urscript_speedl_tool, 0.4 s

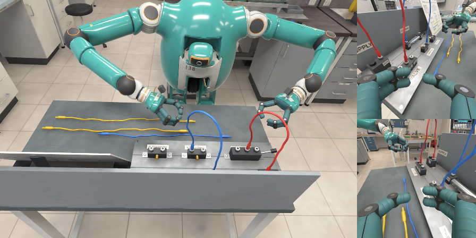R 40 575 580, 88 39 -27, -26 -7 -96, 21, tips 0 -19 129, 12 19 130, -12 19 130. L 354 569 568, -77 44 -47, -49 7 87, 20, tips 0 19 130, 12 -18 131, -12 -18 131. Base. Camera 704, 3 71 70, 100 -5 0

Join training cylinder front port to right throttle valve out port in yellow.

speedl(in_tool([-0.102, 0.001, -0.213, 0.28, -0.48, -0.12]), a=5) # right
rq_move(213) # right
set_thumb([0.000, 0.000, 0.000]) # right
set_index([0.000, 0.000, 0.000]) # right
set_middle([0.000, 0.000, 0.000]) # right
speedl(in_tool([0.027, 0.127, 0.061, -0.21, -0.49, 0.10]), a=5) # left
rq_move(213) # left
set_thumb([0.000, 0.000, 0.000]) # left
set_index([0.000, 0.000, 0.000]) # left
set_middle([0.000, 0.000, 0.000]) # left
set_base([0.000, 0.000, 0.000])
